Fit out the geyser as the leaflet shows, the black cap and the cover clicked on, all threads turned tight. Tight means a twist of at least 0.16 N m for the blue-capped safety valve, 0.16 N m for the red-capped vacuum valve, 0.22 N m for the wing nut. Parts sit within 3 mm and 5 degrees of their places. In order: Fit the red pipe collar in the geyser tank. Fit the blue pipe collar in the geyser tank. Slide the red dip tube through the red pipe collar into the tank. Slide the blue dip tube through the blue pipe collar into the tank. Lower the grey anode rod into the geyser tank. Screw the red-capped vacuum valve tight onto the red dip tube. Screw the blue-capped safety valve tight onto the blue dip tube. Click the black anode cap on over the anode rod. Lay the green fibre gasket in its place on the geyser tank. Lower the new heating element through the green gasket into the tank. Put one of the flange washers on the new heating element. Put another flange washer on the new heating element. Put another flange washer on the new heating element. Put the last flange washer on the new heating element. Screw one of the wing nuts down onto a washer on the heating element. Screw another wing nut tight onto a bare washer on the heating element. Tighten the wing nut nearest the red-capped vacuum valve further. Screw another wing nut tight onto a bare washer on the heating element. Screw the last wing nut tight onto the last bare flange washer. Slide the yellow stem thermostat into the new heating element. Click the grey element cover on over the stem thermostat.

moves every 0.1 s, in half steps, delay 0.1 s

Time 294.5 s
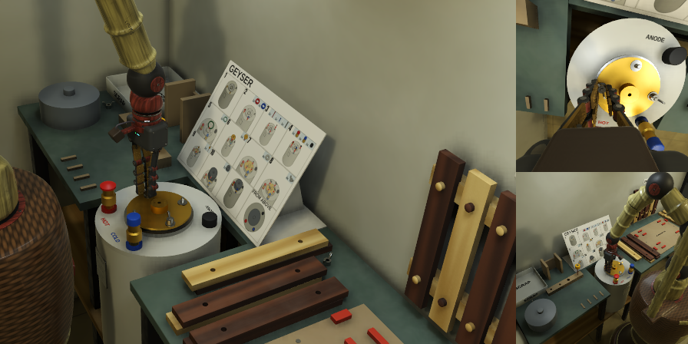C533 R450729585501600499570499428015e414567551

hold
R497496499503548501500
R497496499502596499500
R497496499502618499500
R497496499503622501500
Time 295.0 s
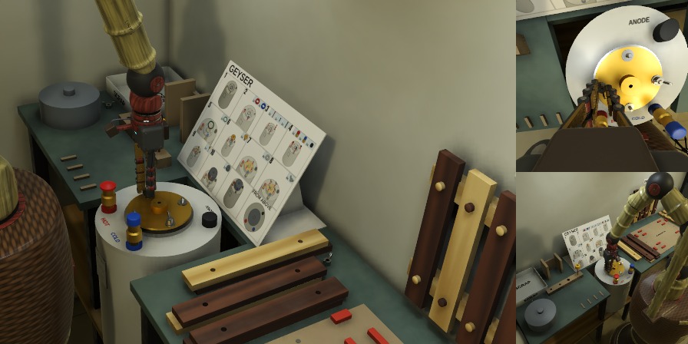C533 R450729585501600499533499406015e414567551

R497496499503622501500
R497496499502622499500
R497496499502622499500
R497496499502622499500
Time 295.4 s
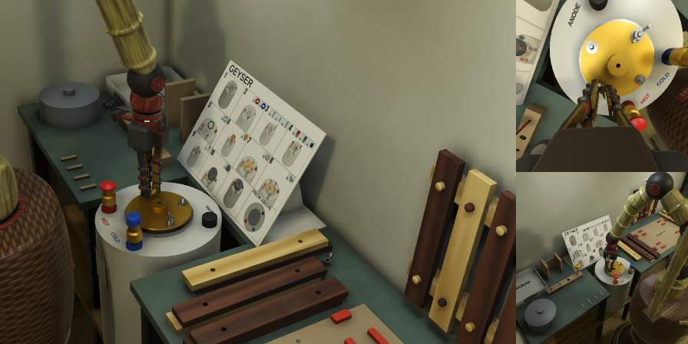C533 R450729585500600499440500420015e414567551

R499496498502622499500
R499496498502614499500
R499496498502576499500
R498496497502532499504
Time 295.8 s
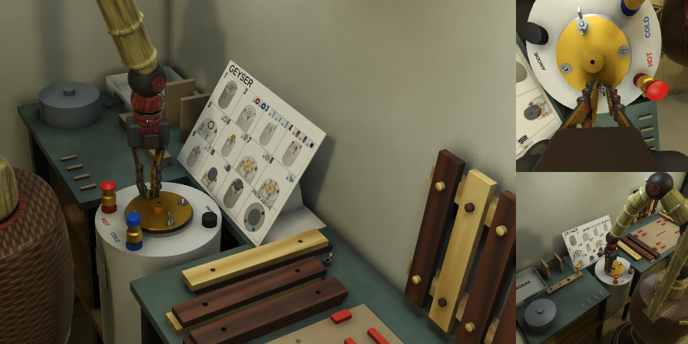C533 R450729585500600500402500479017e414567551

hold
hold
hold
hold
